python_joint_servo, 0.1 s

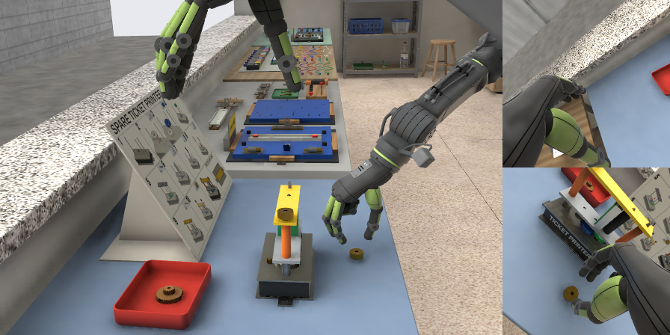R joints 112 89 -137 130 44 -44 52, 378 -332 49, -1 0 -100, 99 15 -1, 34, tips 15 22 124, 24 71 125, 7 71 125, -10 41 66, -21 39 59. L joints 111 20 -73 79 -107 98 -125, 552 67 409, 0 0 -100, -100 0 0, 96, tips 15 12 123, 21 -106 124, 4 -106 125, -13 -107 122, -28 -104 102. Torso joints 416. Base. Camera 503 619 513, 6 -94 -33, -100 -5 -3
right.servo_j([1.950, 1.552, -2.384, 2.264, 0.770, -0.760, 0.902])
right.gripper.move(0.034)
right.move_thumb(0.015, 0.022, 0.124)
right.move_index(0.024, 0.071, 0.125)
right.move_middle(0.007, 0.071, 0.125)
right.move_ring(-0.010, 0.041, 0.066)
right.move_little(-0.021, 0.039, 0.059)
left.servo_j([1.937, 0.355, -1.270, 1.382, -1.868, 1.713, -2.175])
left.gripper.move(0.096)
left.move_thumb(0.015, 0.012, 0.123)
left.move_index(0.021, -0.106, 0.124)
left.move_middle(0.004, -0.106, 0.125)
left.move_ring(-0.013, -0.107, 0.122)
left.move_little(-0.028, -0.104, 0.102)
torso.move(0.416)
base.move(0.000, 0.000, 0.000)

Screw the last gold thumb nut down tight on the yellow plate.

right.servo_j([1.919, 1.532, -2.398, 2.254, 0.713, -0.734, 0.958])
right.move_index(0.025, 0.071, 0.125)
right.move_middle(0.006, 0.072, 0.125)
right.move_ring(-0.010, 0.041, 0.065)
left.servo_j([1.938, 0.355, -1.270, 1.384, -1.867, 1.714, -2.174])
